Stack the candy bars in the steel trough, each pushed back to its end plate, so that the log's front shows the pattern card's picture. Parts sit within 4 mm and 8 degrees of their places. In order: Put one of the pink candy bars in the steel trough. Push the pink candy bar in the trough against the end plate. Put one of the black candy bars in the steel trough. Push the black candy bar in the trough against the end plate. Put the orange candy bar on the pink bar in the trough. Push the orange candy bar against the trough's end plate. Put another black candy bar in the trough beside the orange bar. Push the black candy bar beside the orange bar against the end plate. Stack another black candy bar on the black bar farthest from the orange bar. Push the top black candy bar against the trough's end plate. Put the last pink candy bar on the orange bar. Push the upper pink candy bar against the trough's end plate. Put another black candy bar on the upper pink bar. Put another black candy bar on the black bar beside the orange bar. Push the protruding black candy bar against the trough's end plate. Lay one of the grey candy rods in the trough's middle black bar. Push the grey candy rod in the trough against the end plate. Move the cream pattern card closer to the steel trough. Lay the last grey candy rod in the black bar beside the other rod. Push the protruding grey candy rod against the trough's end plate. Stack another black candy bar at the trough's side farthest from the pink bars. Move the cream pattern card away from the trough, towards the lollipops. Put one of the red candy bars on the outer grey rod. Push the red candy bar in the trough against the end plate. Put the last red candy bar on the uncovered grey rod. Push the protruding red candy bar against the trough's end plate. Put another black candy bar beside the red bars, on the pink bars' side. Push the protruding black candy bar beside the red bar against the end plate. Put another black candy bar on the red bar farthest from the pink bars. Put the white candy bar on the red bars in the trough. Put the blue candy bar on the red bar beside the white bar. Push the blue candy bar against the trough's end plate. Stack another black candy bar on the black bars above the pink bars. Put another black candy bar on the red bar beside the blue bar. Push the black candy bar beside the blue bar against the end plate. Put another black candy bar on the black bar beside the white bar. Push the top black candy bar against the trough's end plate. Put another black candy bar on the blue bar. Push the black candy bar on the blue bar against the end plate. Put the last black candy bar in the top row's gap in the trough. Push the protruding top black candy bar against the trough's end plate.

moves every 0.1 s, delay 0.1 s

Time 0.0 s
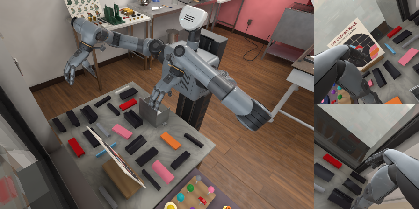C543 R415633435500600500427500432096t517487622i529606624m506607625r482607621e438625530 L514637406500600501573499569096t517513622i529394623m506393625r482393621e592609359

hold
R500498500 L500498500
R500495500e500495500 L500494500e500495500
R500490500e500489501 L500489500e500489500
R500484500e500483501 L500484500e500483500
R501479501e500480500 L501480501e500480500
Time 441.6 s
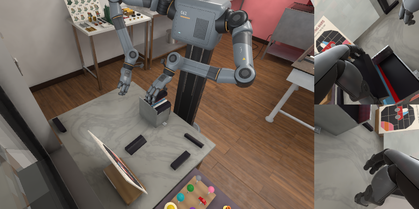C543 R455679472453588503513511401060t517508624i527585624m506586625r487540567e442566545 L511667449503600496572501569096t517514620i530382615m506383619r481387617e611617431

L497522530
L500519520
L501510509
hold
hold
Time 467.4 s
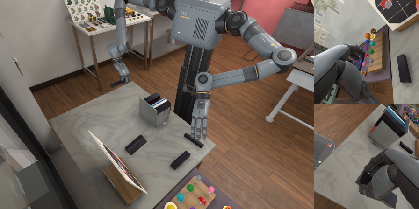C543 R455686506486598515567520428020t517529623i525566624m506566624r486543556e448572577 L559661386520595477532516594096t517526616i530382616m506380616r481380613e644592429

R533493482
R536493478500499499500
R538492474
R539490471
R541489470
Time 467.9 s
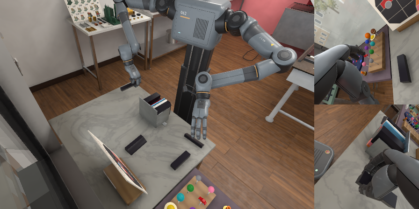C543 R475682494486598515567520429020t517529623i525566624m506566624r486543556e446578574 L559661386520595477532516593096t517526616i530382616m506380616r481380613e644592429

R543487472500500500500
R543485473
R543484474e498522473
R543483475
R544483477
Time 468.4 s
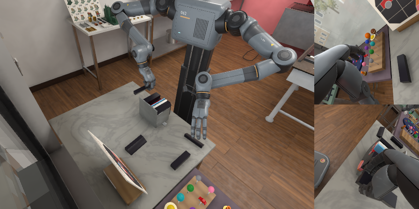C543 R498674478486598515567520429020t517529623i525566624m506566624r486543556e445592562 L559661386520595477532516593096t517526616i530382616m506380616r481380613e644592429

R544483478
R542486479
R539491479
R530500480
R521506482500499501500
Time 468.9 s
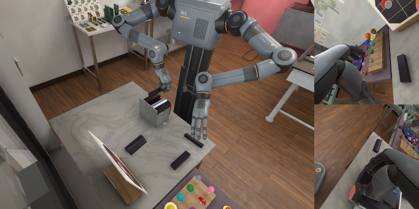C543 R521668466486598515567520428020t516529623i525566624m506566624r486543556e449605542 L559661386520595477532516593096t517526616i530382616m506380616r481380613e644592429

R511505489
hold
hold
hold
hold
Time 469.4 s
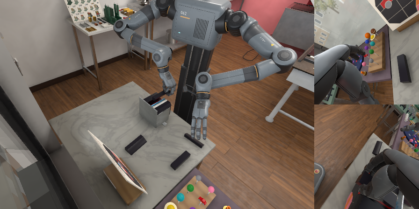C543 R525670462485598515567521429020t516529623i525566624m506566624r486543556e452610535 L559661386520595477532516593096t517526616i530382616m506380616r481380613e644592429

R499504501498499501500
R497509502497498502500
R497512503
R497513503499499501500
R498513502
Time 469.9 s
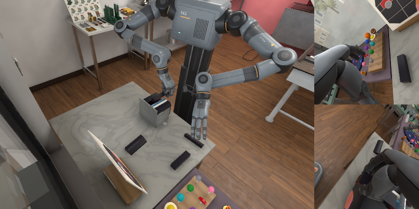C543 R524674463483598512568520430020t516529623i525566624m506566624r486543556e452611537 L559661386520595477532516593096t517526616i530382616m506380616r481380613e644592429

R498513502
R499510501
R499506500
R500503501
R500501501m500485493
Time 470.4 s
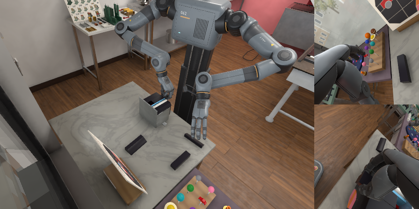C543 R523679464483598512569520430020t516529623i525566624m506566624r486543556e453613538 L559661386520595477532516593096t517526616i530382616m506380616r481380613e644592429

hold
hold
R500501500t501514496i500493498m500492497
Rt500501500i500500501m500500501
Rt500499500i500501500m500501500
Rt500499500i500502500m500502500
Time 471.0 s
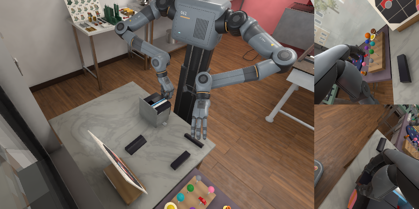C543 R523679464483598512569520430022t516528623i525566624m506566624r486543556e453613538 L559661386520595477532516593096t517526616i530382616m506380616r481380613e644592429

Rt500499499i500502499m500502499
R501501501t500498500i500503500m500503500
R507501507497500503500t500494500i500505500m500505500r500498504
R514500514494500506500r500497506
R519500518493500508500r500498507
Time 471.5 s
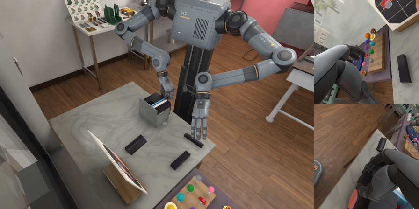C543 R524680465481598510568520430029t516524623i526570624m506570624r486543557e454614539 L559661386520595477532516594096t517526616i530382616m506380616r481380613e644592429

R518500519492500508500r500499506
R512500515494500505500m500501500r500500505
R504500511498500503500t501500500
R496500510
R491500510500500500500
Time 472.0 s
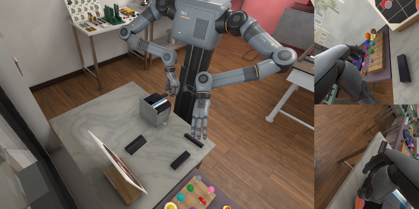C543 R531680473471596500566520427036t516521623i526573624m506573624r487540566e457621544 L559661386520595477532516593096t517526616i530382616m506380616r481380613e644592429

R492500507
R492500502
R490500495
R487500488e494490495
R484499484
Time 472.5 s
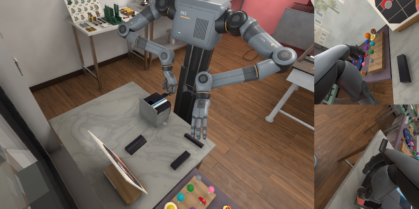C543 R526680475471596499566520427036t517521623i526573624m506573624r487540566e455617548 L559661386520595477532516593096t517526616i530382616m506380616r481380613e644592429

R482499483
R485500486
R490500491
R495499496
R499499500
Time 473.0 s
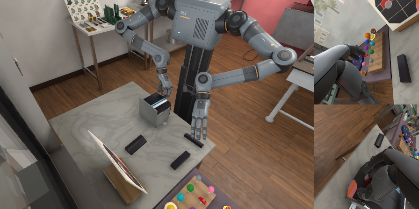C543 R518680467471596500566520427036t517521623i526573624m506573624r487540566e452613545 L559661386520595477532516593096t517526616i530382616m506380616r481380613e644592429

R505497504
R509493509
R509485509
R506481506
R503487503
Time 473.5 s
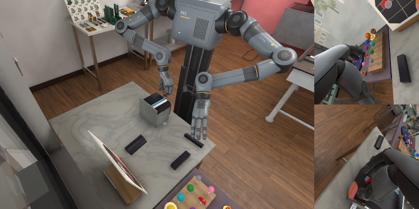C543 R520676470471596500566520427036t517521623i526573624m506573624r487540566e452613546 L559661386520595477532516593096t517526616i530382616m506380616r481380613e644592429

R501496501
hold
hold
R496495495502503500500t500499500i500501500 L502505503501496501500t500503498i500496497m500496498r500496497
R490491491504507501500 L503511505501492502500t500504495i501494496m500495496r499495496
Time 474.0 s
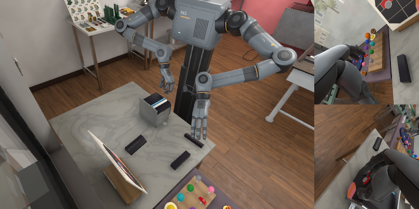C543 R521673471471596500566520427036t517521623i526573624m506573624r487540566e452612546 L559661386520595477532516593096t517526616i530382616m506380616r481380613e644592429

R483492493505510501500 L504516506502490502500
R476493496506512501500 L505518507502488502500
R468493500507513501500 L504519508502486503500t500501498
R463493503508514501500 L504520509503484503500
R460492506508516500500 L504519509503483504500
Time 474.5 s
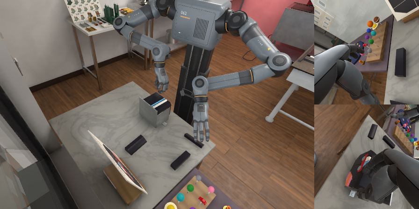C543 R510668468471594515551529419037t517520623i526574624m506573624r487540566e449607544 L561670390520597485511513598096t517530611i531376612m506375613r480376609e642599430

R459491508508516499500e490475514 L504519509502483504500
R459490509509516499500 L504519509502483504500
R458489509509516499500 L504519509502483504500e491514503
R457487512508515498500 L503517508501483504500
R456486515507514498500 L503517508501483504500
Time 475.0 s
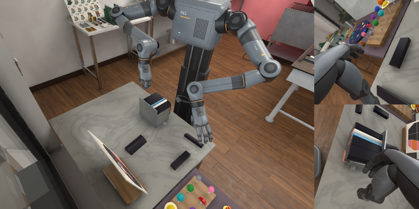C543 R488663473480590538525542413037t517520623i526574624m506573624r487540566e445595552 L563681395515599495478508597096t517531610i531376612m506375613r480375609e637608432

R459488519506512498500 L502517508500483505500
R465491521505509498500 L502516508500484505500
R471495522503506499500 L503516508500484504500
R479499520501503500500 L503516507500484504500
R489501511 L503515506500484504500e495511505
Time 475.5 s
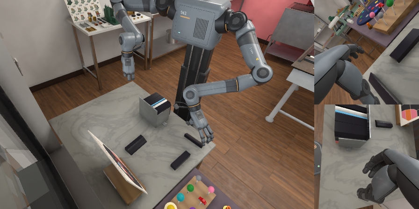C543 R468658484492587549509550414037t517520623i526574624m506573624r487540566e444581565 L564690400507600500447504585096t517531610i531376612m506375613r480375609e633617436

R497501503 L503513505499486504500
R500500500 L502511503499488503500
L502510502500490503500
L501505502500495502500
L501501501
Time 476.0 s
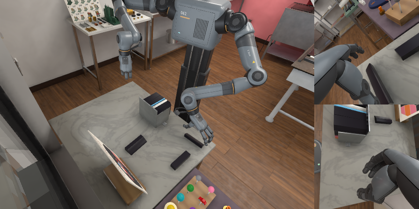C543 R465658487492586550508550414037t517520623i526574624m506573624r487540566e445578568 L565697402500600500427500568096t517531610i531376612m506375613r480375609e631622439

hold
hold
L499509500
L498518501
L498521502
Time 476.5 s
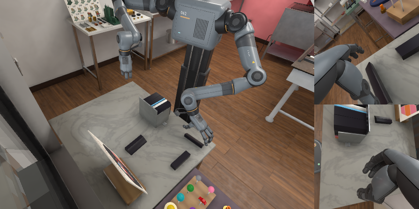C543 R465658487492586550508550414037t517520623i526574624m506573624r487540566e445578568 L565699402500600500426500568096t517531610i531376612m506375613r480375609e631623439

L498519502t500500502i499505503m500502502r500502502
L498515502t500496505i499507505m500504504r500504504
L499511501t500495505m500504504r500504504
L499506501i499505504m500505504r501505504
Lt500497502i500500499m500506504r501506504
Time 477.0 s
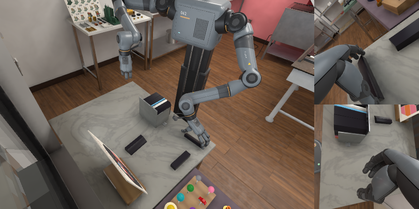C543 R465658487492586550508550414037t517520623i526574624m506573624r487540566e445578568 L564708403500600500426500568096t517528614i530381616m506378616r481379612e627627441

Li500499499m500506504r501507504
Lm500506503r501506504
Lt500498500m500500499r501505503
Lt500498500r501505503
Lt500496501m500498499r501506503
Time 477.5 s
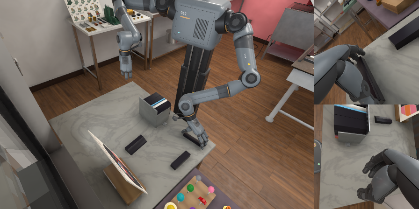C543 R465658487492586550508550414037t517520623i526574624m506573624r487540566e445578568 L564709403500600500426500568096t517524617i530381616m506385620r481387618e627627441

Lt500495502m500499500r501505502
Lt500495503r501505501
Lt500499500i500501500r500496498
Lt500496501i500504502m500502500
Lt500487504i500509504m500505502
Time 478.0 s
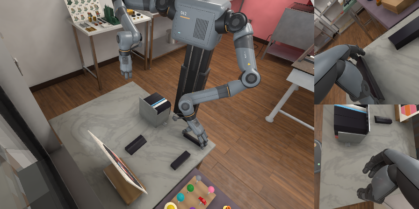C543 R465658487492586550508550414037t517520623i526574624m506573624r487540566e445578568 L564709403500600500426500568096t517519619i530382616m506383619r482394621e627627441

Lt500476506i499514506m500509503r500499500
Lt500477505i499512505m500510503
L501499500t500480504i500509503m500513503
L501489499i500504501m500516503r500501500e503494496
L500479500i500503501m500517504e506491494
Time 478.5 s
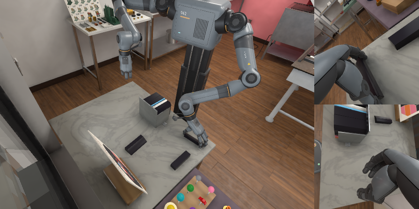C543 R465658487492586550508550414037t517520623i526574624m506573624r487540566e445578568 L564708404500600500426500568096t517511621i529395622m506381619r482389619e627627441

L498481503500506500500t500477505i500508504m500524507r500504502
L496488505500512499500t500476505i500508503r501506502
L494491508500516499500
L491490510500518500500t500474505i500505501
L490489513500519500500i501503501
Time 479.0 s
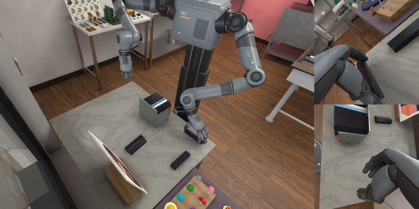C543 R465658487492586550508550414037t517520623i526574624m506573624r487540566e445578568 L563700405501600500438500578096t517513622i529399624m506382621r482395621e631623439

L488488514500519500500e507489495
L488487514500519500500e506489494
L486485515500519500500e505490495
L486485516500519500500e504491495
L485485516500519500500i501503501m500524504e503491495
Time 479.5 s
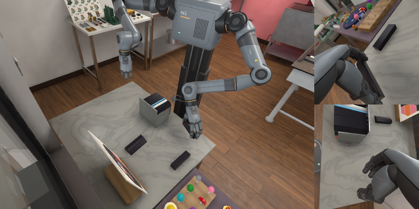C543 R465658487492586550508550414037t517520623i526574624m506573624r487540566e445578568 L556693413501600499471501596096t517512622i529398624m506381621r482396621e635617437

L484485517500519500500e502492495
L483484518501519500500i501503501e501492495
L483484518501519500500i501503501e500491494
L482484518500519500500i501503501m499525505
L481485519500519500500i501503501
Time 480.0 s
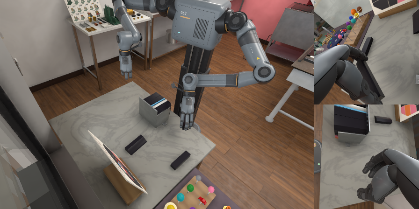C543 R465658487492586550508550414037t517520623i526574624m506573624r487540566e445578568 L547685422500600500507500600096t517512622i529398624m506381621r482396621e636613434

L481484519500519500500t499474504i501503500
L480484520500519500500i501503500
L479485520501519500500i501503500m499525504e492493493
L479486520501519500500i501503501m499525504e490492492
L479487521500518501500t500475504i501502501m499525504e489494493
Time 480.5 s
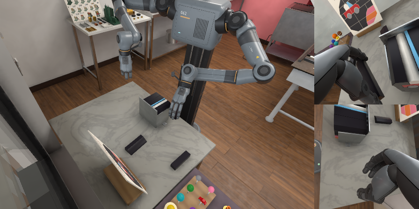C543 R465658487492586550508550414037t517520623i526574624m506573624r487540566e445578568 L536676433500600499543500590096t516512622i529398624m506381621r482396621e632610430

L479489521500517501500i502502501m499525504
L479490521500517500500i502503501m499525505
L482495520501514500500i502503501m499525505
L486499518501511500500i502502501m499525505
L493500510500506500500i502502500m499526504
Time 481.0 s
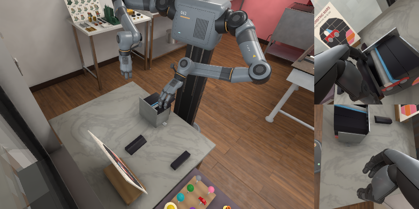C543 R465658487492586550508550414037t517520623i526574624m506573624r487540566e445578568 L524671445500600500570500572096t516512622i529398624m506381621r482396621e625608428

L498500503i502503500m499526504
Lt501475504i502503500m499526504
Li502502501m499525505
Li502502501m499526505
L501501501500502500500i502502501m499526505
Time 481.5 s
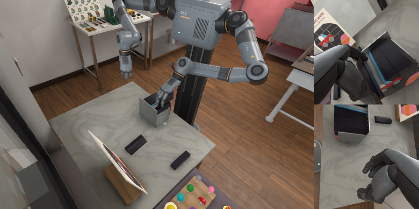C543 R465658487492586550508550414037t517520623i526574624m506573624r487540566e445578568 L523671447500600500573500568096t517512622i529398624m506381621r482396621e624609427

L501502502501504501500i502502501m499526505
L501502501501504501500t500475504i502502500m499526504
L500503500500503500500i502502500m498526504
L499504500i502502500m498526504
L499505499i502502501m498526505
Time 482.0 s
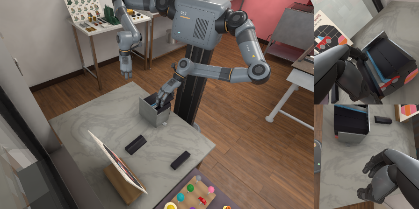C543 R465658487492586550508550414037t517520623i526574624m506573624r487540566e445578568 L523672448499600500577500564096t517512622i529398624m506381621r482396621e625608427

L499507499i502502501m498526505
L500507500i502502501m498526505
Li502502500m498527504
L501503500i502502500m498527504
Li502502500m498526505
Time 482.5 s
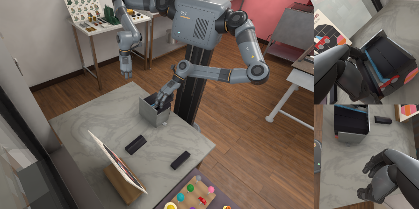C543 R465658487492586550508550414037t517520623i526574624m506573624r487540566e445578568 L522674447499600500577501564096t516512622i529398624m506381621r482396621e625609428

Li502501501m498526505
L500500500i503501501m498527505
Li503501501m498527505
Li503502500m498527505
Li503501500m498527505
L500500500i503501500m498527505
Li503501500m498527505
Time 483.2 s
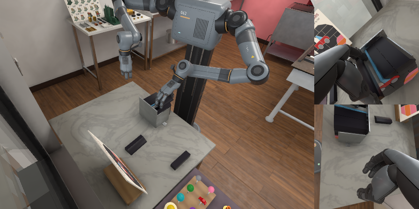C543 R465658487492586550508550414037t517520623i526574624m506573624r487540566e445578568 L522674447499600500577500564096t516512622i529398624m506381621r482396621e625610428

Li503501500m498527505
Li503501500m498528505
Lt501476504i503501500m498523504
Lt500489503i501500501m499512504
Lt500501500i500499500m500500501
Lm500499499r500499500
Lt500501500i500498500m500499499r500498500
Lt500501500i500497500m500498498r500497499
Lt500502499i500497499m500497497r500496499
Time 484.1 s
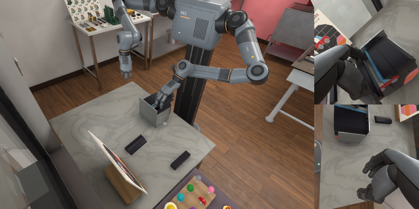C543 R465658487492586550508550414037t517520623i526574624m506573624r487540566e445578568 L522674447499600500577500564096t516515621i529395624m506379620r482394621e625610428

Lt501507496i501491495m500495494r499491495
Lt501512494i501488494m500494492r499490494
Lt500513494i502485492m500493491r499488492
Li501488492m500497495
Lt500504498i501490493m500500499
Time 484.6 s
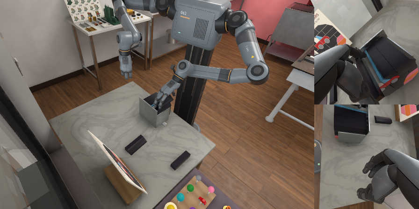C543 R465658487492586550508550414037t517520623i526574624m506573624r487540566e445578568 L522674447499600500577500564096t517526616i530385620m506371611r481382614e625610428

Li501494495m500504503
Lt500504498i500498498m500505504
Lm500505504
hold
hold
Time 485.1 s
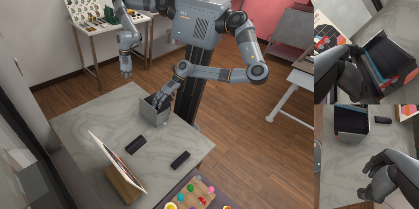C543 R465658487492586550508550414037t517520623i526574624m506573624r487540566e445578568 L522674447499600500577500564096t517524617i531379614m506376614r481379612e625610428

hold
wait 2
L501504501
L501507501
L501505500
L500502500m500501500
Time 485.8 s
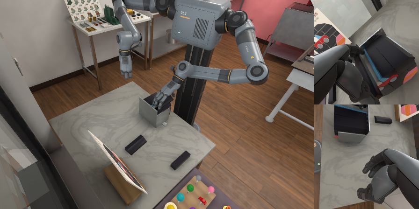C543 R465658487492586550508550414037t517520623i526574624m506573624r487540566e445578568 L522676448499600500577500564096t517524617i531379614m506377615r481379612e625610428

hold
L500500500500501500500
L499499500498501502500
L496498499495501505500
L491496495493501507500
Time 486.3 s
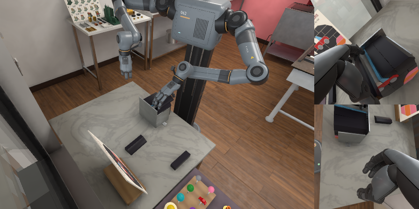C543 R465658487492586550508550414037t517520623i526574624m506573624r487540566e445578568 L522676447497600498578504563096t517525617i531379614m506378615r481379612e625611429

L488493490492501508500
L487494488493501508500
L488495489495500506500
L490496491496500504500
L493497494497500503500e497499498
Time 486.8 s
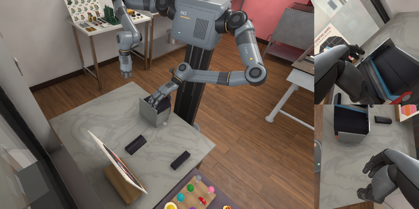C543 R465658487492586550508550414037t517520623i526574624m506573624r487540566e445578568 L515673442484598486577521561096t517526616i531379614m506378615r481379612e625613430

L497499496
L499499498499500501500t499502498
L503498502
L507496506t499501499
L508491507
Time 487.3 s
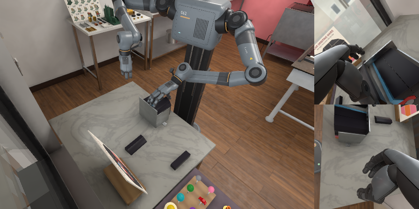C543 R465658487492586550508550414037t517520623i526574624m506573624r487540566e445578568 L515672442482597484576524560096t517530613i531379614m506378615r481379612e625613430

L506486506t500499501
L503489503
hold
hold
hold
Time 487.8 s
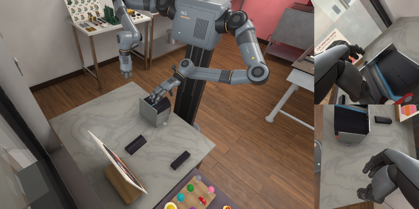C543 R465658487492586550508550414037t517520623i526574624m506573624r487540566e445578568 L517668444482597484576524560096t517529614i531379614m506378615r481379612e627612430

hold
hold
Lt500499501i500502502m500501501r500501501
Lt500494504i499507505m500504504r502518504
Lt500489506i499507506m500509507r505562495
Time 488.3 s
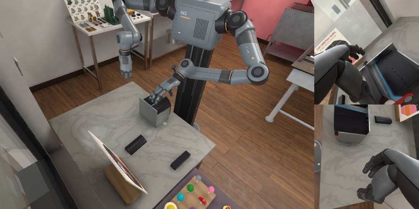C543 R465658487492586550508550414037t517520623i526574624m506573624r487540566e445578568 L517668443482597484576524560096t517527616i531379615m506379615r481379612e627612430

Lt500489504i499510506m500513508r506575470
Lt500493503i499510505m500511506r504558452
hold
hold
Lr500501494
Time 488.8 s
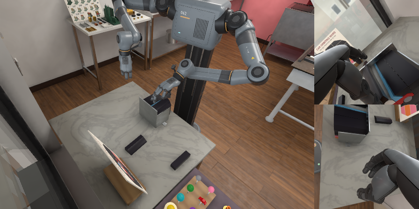C543 R465658487492586550508550414037t517520623i526574624m506573624r487540566e445578568 L517668443482597484576524560096t517514622i529393623m506392624r487460571e627612430

L501499499t500497501i499508502m500503500r500500497
L502491493500504499500t499492502i499513502m500509500
L504481486500508498500t499488502i498515501m500513500e511473490
L506474479500511497500i499512500m500513500e515462488
L507469476500513497500t500489500i499510499m500512500e519457490
